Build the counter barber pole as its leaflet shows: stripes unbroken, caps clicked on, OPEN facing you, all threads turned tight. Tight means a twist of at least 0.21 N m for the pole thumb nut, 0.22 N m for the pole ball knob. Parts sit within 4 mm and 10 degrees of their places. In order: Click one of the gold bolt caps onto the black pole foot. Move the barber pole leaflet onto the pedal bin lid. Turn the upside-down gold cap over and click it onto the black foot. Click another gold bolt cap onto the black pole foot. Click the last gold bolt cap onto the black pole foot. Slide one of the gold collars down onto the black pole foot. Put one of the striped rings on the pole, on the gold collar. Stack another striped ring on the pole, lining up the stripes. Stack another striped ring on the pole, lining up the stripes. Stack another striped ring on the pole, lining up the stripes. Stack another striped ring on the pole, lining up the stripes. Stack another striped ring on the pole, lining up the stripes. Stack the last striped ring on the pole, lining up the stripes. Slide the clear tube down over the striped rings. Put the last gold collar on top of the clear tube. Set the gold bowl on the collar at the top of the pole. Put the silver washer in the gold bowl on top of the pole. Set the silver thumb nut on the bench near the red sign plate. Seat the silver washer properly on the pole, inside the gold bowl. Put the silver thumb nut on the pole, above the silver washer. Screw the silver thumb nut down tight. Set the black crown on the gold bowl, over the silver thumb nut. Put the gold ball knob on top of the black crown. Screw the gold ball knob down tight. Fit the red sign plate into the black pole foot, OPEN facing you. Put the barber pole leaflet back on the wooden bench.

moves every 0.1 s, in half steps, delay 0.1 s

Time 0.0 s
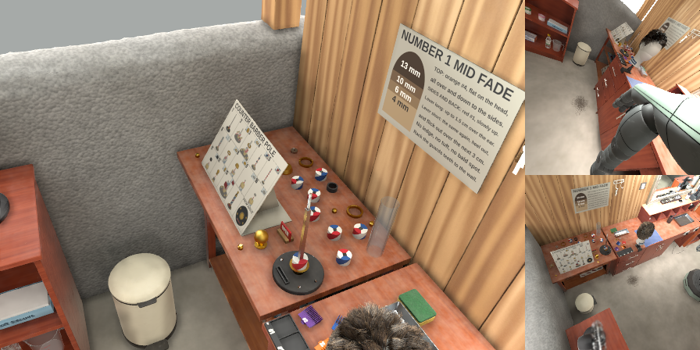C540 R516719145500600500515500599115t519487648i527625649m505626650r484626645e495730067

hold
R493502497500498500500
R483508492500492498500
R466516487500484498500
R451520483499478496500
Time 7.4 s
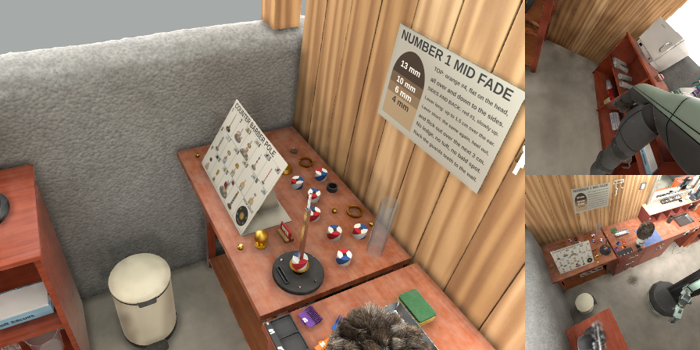C540 R337746290504599515404500527115t519487648i527625649m505626650r484626645e399742223

B547496437
B549496434
R502500501 B550496435
B552496433
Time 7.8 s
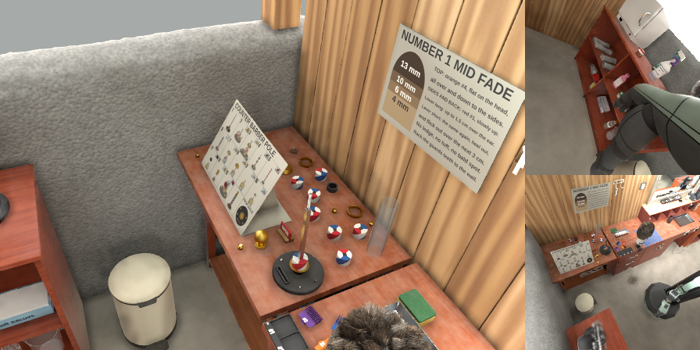C540 R348746319507599514410500543115t519487648i527625649m505626650r484626645e398742240

B553495432
B554495432
B554496433
B554496433
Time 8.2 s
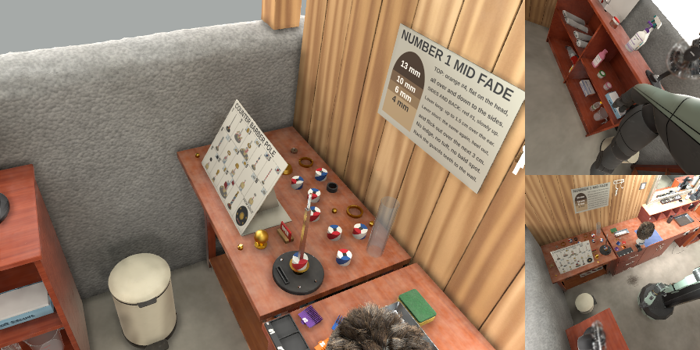C540 R374746356510599512423500563115t519487648i527625649m505626650r484626645e404742270

B554495432
B554495432
B554496434
B554496435
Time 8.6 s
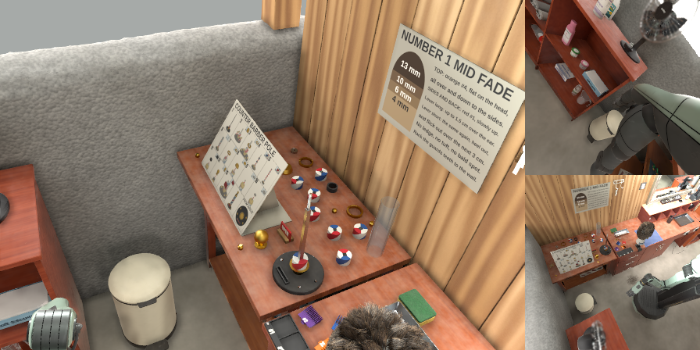C540 R399746380512599510436500577115t519487648i527625649m505626650r484626645e412742288

B553496434
B551496435
B549496438
B548496440
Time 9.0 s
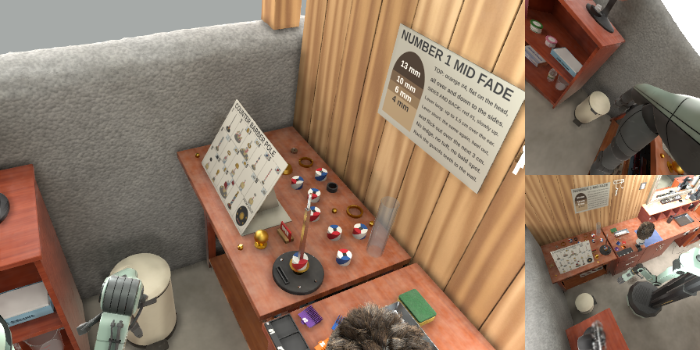C540 R437746403514599507456500590115t519487648i527625649m505626650r484626645e429742313

B547496442
B545497445
B543497449
B540497451
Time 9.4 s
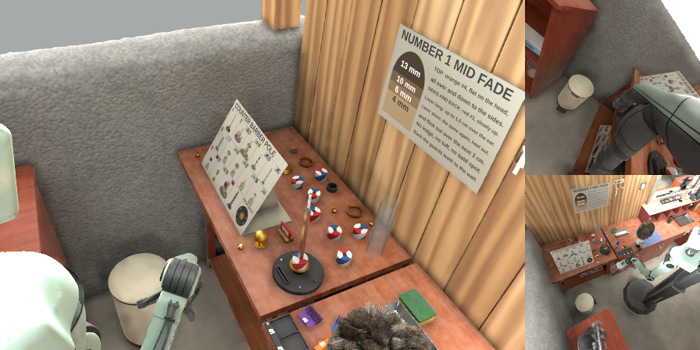C540 R469746415515599504473500596115t519487648i527625649m505626650r484626645e445742327

B537497455
B535498460
B532498465
R499500501 B529498467
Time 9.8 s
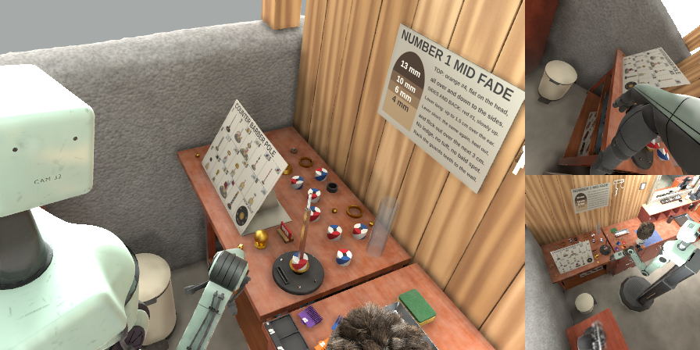C540 R497746419515599502488500599115t519487648i527625649m505626650r484626645e459742336

B526499472
B523499477
B520499480
B516499483
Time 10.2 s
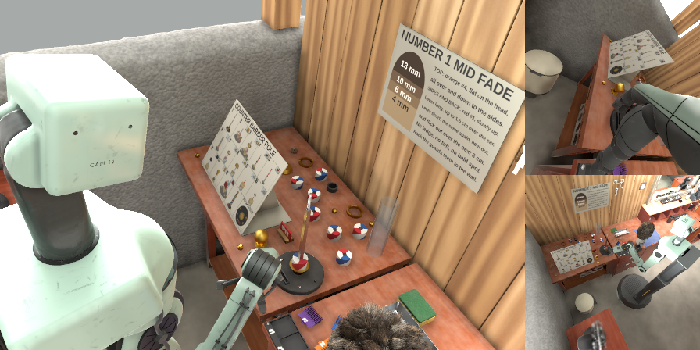C540 R514746420515599500497500600115t519487648i527625649m505626650r484626645e467742340

R497500500 B512499488
B509500490
B506500493
hold
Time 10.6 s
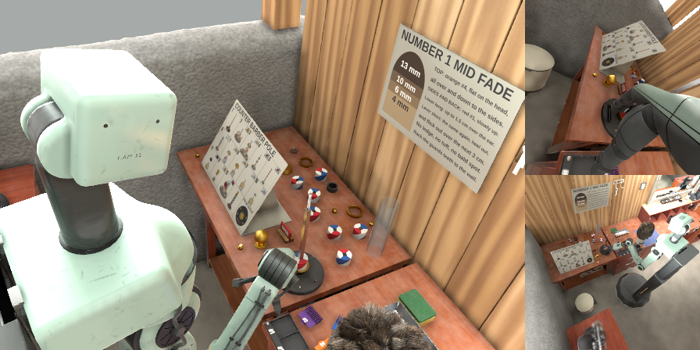C540 R523746421515599500502500600115t519487648i527625649m505626650r484626645e472742342

hold
R498498499
hold
hold
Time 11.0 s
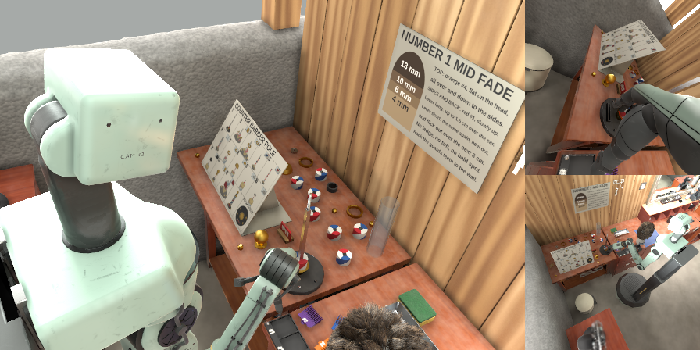C540 R524746421516599500502500600115t519487648i527625649m505626650r484626645e473742342

hold
hold
hold
E505507
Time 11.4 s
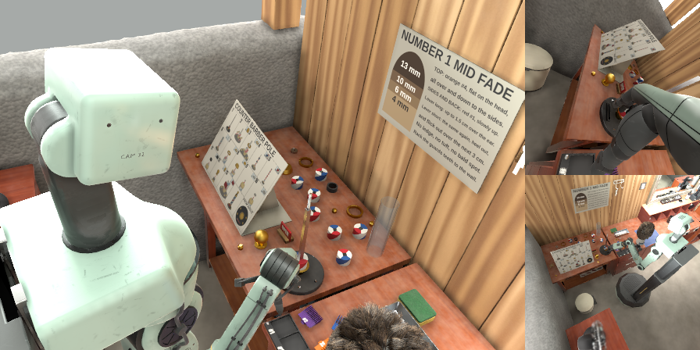C540 R524746420516599500502500600115t519487648i527625649m505626650r484626645e473742342

E520530
E541562
E560590
E568602
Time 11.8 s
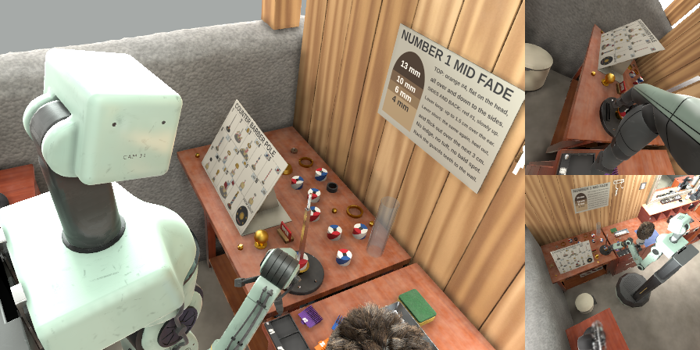C540 R524746420516599500502500600115t519487648i527625649m505626650r484626645e473742342

E562593
E543565
hold
hold
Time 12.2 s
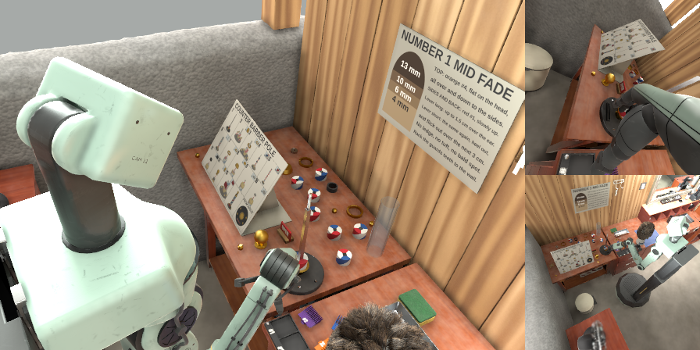C540 R524746420516599500502500600115t519487648i527625649m505626650r484626645e473742342

hold
hold
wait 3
Ri499500500m500497500
Ri497500500m500477497r500485501
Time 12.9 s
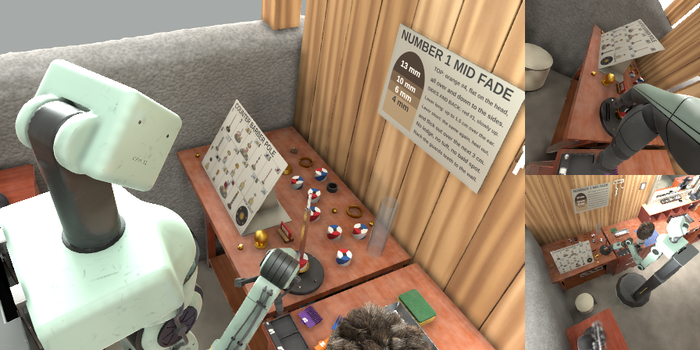C540 R524746420516599500502500600115t519487648i527625649m505626650r484626645e473742342

Ri495500500m501444479r500454492
Ri494500499m502436451r502429461
Rm502457448r503443442
Rm502485465r503474451
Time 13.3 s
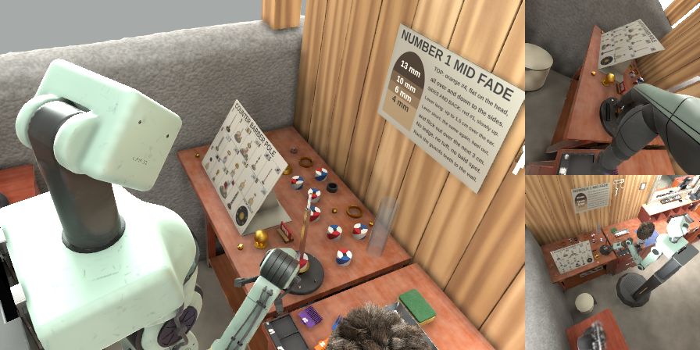C540 R524746420516599500502500600084t519487647i521622650m507559613r485560620e473742342

hold
Rm500499496r500499492
Rt500501500i499501500r500501494
R495500508500496500500t500504501i499497500m500500499r500501496
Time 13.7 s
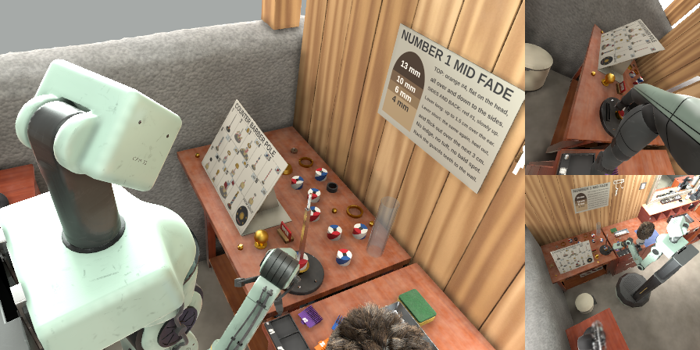C540 R524746420516599500502500600080t520487648i520620650m508552590r487548583e473742342

R491500520499490498500t500507501i500494500
R482500535501482497500t500509501i500491500
R473500551502474496500t500510501i500491500
R465500570501466494500t500510500i500490500
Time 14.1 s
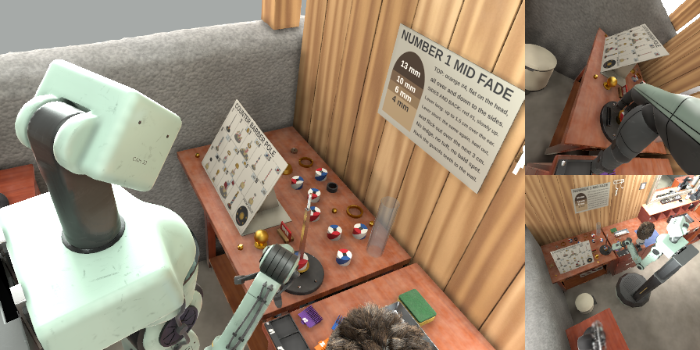C540 R521746426517599501492500600067t520496649i520611650m508552590r487549580e475742346

R457500588501460494500t500511500i500490497
R451500598503458493500t500510499i500490491
R446500604505456492500t500508496i501490486
R444508608506452491500t500509490i502491484
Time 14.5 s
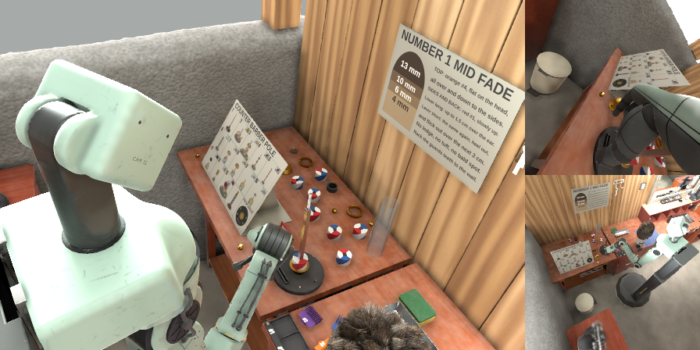C540 R513746443521598506466501594048t520508649i520599646m508552590r487549580e479740355

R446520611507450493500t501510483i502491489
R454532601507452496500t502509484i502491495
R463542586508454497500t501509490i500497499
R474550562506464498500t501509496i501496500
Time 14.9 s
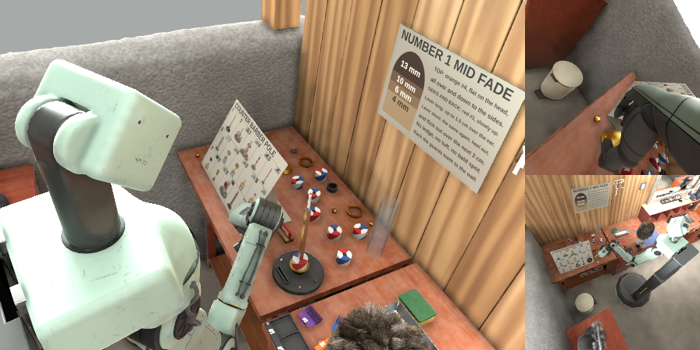C540 R501750467522596517435502576029t521521632i522586630m508552590r487549580e482736370

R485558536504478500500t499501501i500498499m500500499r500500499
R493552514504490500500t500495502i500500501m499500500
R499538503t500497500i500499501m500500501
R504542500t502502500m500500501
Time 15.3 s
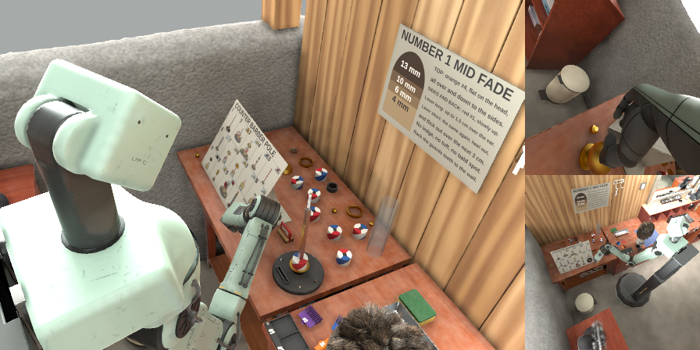C540 R496759477521595524422501562023t520525628i523583630m507552589r487549579e482734374

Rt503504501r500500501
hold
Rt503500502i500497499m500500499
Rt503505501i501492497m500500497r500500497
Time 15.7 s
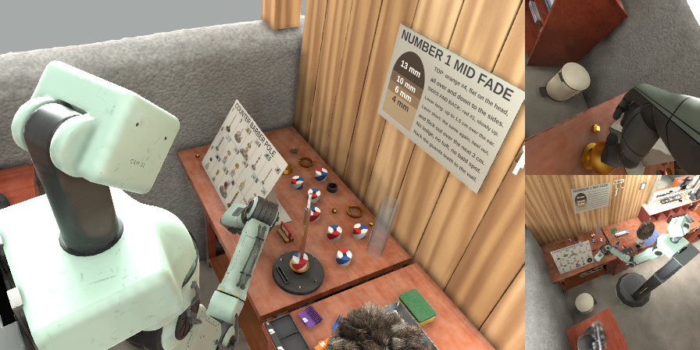C540 R497760477523595524422503563018t519529626i523582631m508552590r487549580e482734374

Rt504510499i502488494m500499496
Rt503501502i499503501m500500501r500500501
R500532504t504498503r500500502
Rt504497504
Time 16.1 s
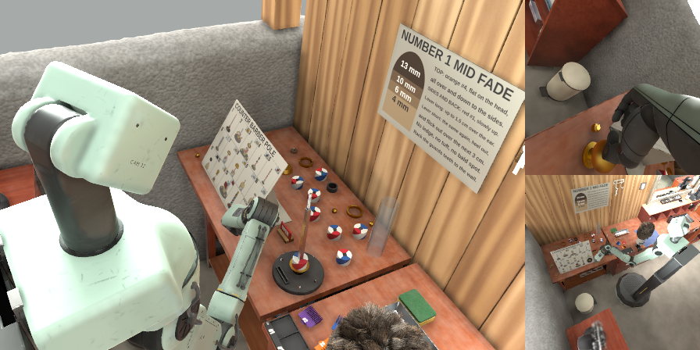C540 R497760477523595523422503563012t520533626i524577629m508552588r487549579e482734374

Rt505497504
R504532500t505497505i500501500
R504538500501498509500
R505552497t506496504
